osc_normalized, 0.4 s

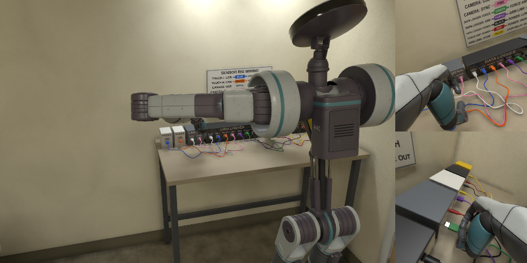R 825 -208 41, 21 7 -97, -2 -100 -8, 0, tips 25 46 134, 28 65 136, 9 56 80. L 724 260 118, 2 -25 -97, -100 -7 0, 10, tips 24 -36 133, 26 -79 136, 9 -54 93. Base. Camera -958 671 817, 91 -21 -36, -23 -97 -2

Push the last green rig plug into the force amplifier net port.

[0.016, 0.005, 0.005, 0.014, 0.000, -0.001, 1.00, 0.000, 0.000, 0.000, 0.000, 0.000, 0.000, 0.000, 0.000, 0.000, 0.000, 0.000, 0.000, 0.000, 0.000, 0.000, 0.83, 0.000, 0.000, 0.000, 0.000, 0.000, 0.000, 0.000, 0.000, 0.000, 0.000, 0.000, 0.000]
